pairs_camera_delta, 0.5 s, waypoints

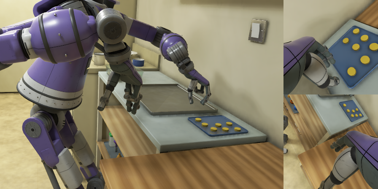R -64 35 777, -24 97 8, 62 9 78, 96, tips 15 -12 123, 23 106 124, 6 106 125, -10 40 66. L 232 27 1212, -8 95 29, -99 -3 -15, 32, tips 15 -23 125, 24 -70 125, 6 -70 125, -10 -40 66. Base. Camera 441, 7 -95 -29

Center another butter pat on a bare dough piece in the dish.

R: position x=+0 y=+0 z=+0 rotation rx=+0.1 ry=+0.0 rz=+0.0 thumb thumb_x=+0 thumb_y=+0 thumb_z=+0 index index_x=-1 index_y=+0 index_z=+0 middle middle_x=+0 middle_y=+0 middle_z=+0 ring ring_x=+0 ring_y=+0 ring_z=+0 | L: position x=+7 y=+40 z=-20 rotation rx=-0.8 ry=+6.4 rz=+1.6 grip=+1 thumb thumb_x=+0 thumb_y=+0 thumb_z=+0 index index_x=+0 index_y=+0 index_z=+0 middle middle_x=+0 middle_y=+1 middle_z=+0 ring ring_x=+0 ring_y=+0 ring_z=-1 | base forward=+0 left=+0 turn_left=+0.0
